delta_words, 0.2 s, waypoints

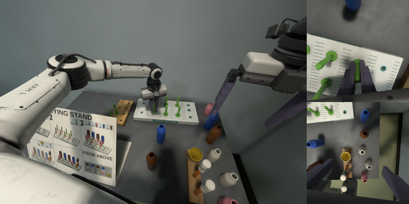R 251 248 196, 0 100 0, 94 0 -35, 128. L 2 499 443, 0 100 0, -96 0 -29, 12. Base. Head 20 44. Camera 561, 0 70 72, 100 0 0

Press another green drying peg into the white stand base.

R right 0 L left 1 down 13 close 12 B500500500 E500500
